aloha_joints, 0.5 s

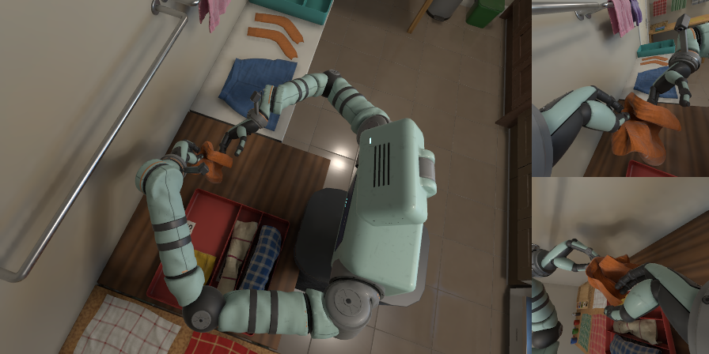R joints 47 59 -23 126 99 -50 129, 464 -59 279, -12 99 5, 79 13 -60, 33, tips 13 17 104, 18 62 105, 4 62 105. L joints 89 40 -43 82 127 -89 44, 534 -10 296, -36 -30 -88, -64 77 0, 0, tips 19 -43 101, 17 -52 105, 4 -28 98. Torso joints 203. Base. Camera 315 278 1024, 4 -38 -92, -95 -31 8
[1.561, 0.706, -0.755, 1.426, 2.209, -1.545, 0.768, 0.00, 0.019, -0.043, 0.101, 0.017, -0.052, 0.105, 0.004, -0.028, 0.098, 0.817, 1.033, -0.408, 2.192, 1.720, -0.875, 2.255, 0.41, 0.013, 0.017, 0.104, 0.018, 0.062, 0.105, 0.004, 0.062, 0.105, 0.203, 0.000, 0.000, 0.000]

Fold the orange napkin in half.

[1.561, 0.706, -0.755, 1.426, 2.209, -1.545, 0.768, 0.00, 0.019, -0.067, 0.084, 0.017, -0.027, 0.093, 0.005, -0.028, 0.097, 0.867, 0.991, -0.457, 2.199, 1.632, -0.883, 2.343, 0.41, 0.013, 0.017, 0.104, 0.018, 0.062, 0.105, 0.004, 0.062, 0.105, 0.203, 0.000, 0.000, 0.000]
